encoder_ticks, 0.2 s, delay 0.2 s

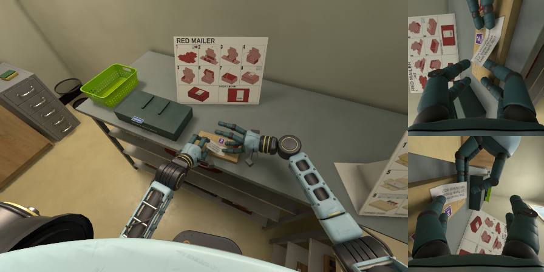R joints 15 23 -29 91 95 -55 -78, 482 2 886, 19 94 -28, -2 29 96, 111, tips 18 -60 133, 19 66 131, -19 66 131, -19 -64 132. L joints -23 0 -19 121 -6 -37 7, 467 79 849, 85 -26 -46, -48 -1 -88, 20, tips 19 19 132, 19 -17 131, -19 -17 131, -19 17 131. Torso joints 705. Base. Head 10 54. Camera 123 12 1395, 57 11 -81, 18 -98 0
2223,2312,1720,3085,3126,1422,1161,111,18,-60,133,19,66,131,-19,66,131,-19,-64,132,1789,2047,1834,3424,1985,1629,2126,20,19,19,132,19,-17,131,-19,-17,131,-19,17,131,705,0,0,2048,2166,2667

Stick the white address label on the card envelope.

2222,2308,1721,3080,3127,1423,1155,112,18,-72,128,19,66,131,-19,66,131,-19,-67,130,1774,2066,1843,3445,2001,1628,2126,18,19,17,131,19,-18,131,-19,-16,131,-19,17,131,705,0,0,2048,2166,2667
